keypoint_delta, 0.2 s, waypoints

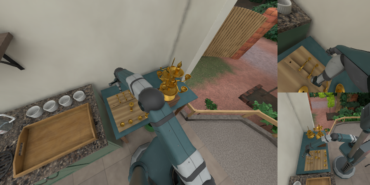R -174 670 500, 9 97 -21, -48 23 85, 96, tips 20 0 123, 22 119 118, 4 122 122. Base. Head 40 56. Camera 895, 0 83 56, 100 0 0

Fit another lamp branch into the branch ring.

R480554489503502506501500495t500500500i500500501m500499500
